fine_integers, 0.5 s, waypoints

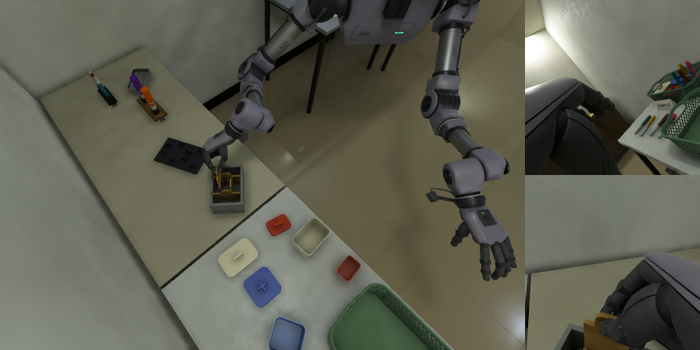R 493 -584 206, 48 -7 -87, -1 -100 7, 1, tips 15 38 125, 21 54 126, 5 54 125, -12 43 55, -28 40 51. L 817 116 269, 55 11 -83, -82 -12 -56, 96, tips 15 12 123, 26 -105 124, 5 -106 125, -16 -106 122, -40 -102 103. Base. Camera 952 -423 996, -48 0 -88, 2 100 -1
49268,-58408,20647,29747,149,7613,114,1469,3771,12453,2097,5353,12569,500,5415,12497,-1180,4297,5529,-2771,3994,5060,81660,11643,26877,-19928,17132,-4928,9600,1505,1197,12309,2592,-10542,12444,500,-10619,12530,-1612,-10633,12168,-3972,-10202,10319,0,0,0

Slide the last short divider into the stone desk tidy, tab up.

49189,-58453,16150,29808,-18,7841,0,1682,5211,11971,2000,4437,12232,500,4828,12207,-1164,4255,5566,-2749,4002,5053,81616,11629,26868,-19930,17133,-4929,9600,1503,1196,12309,2592,-10541,12444,500,-10617,12531,-1612,-10633,12168,-3972,-10201,10319,-14,-10,-4
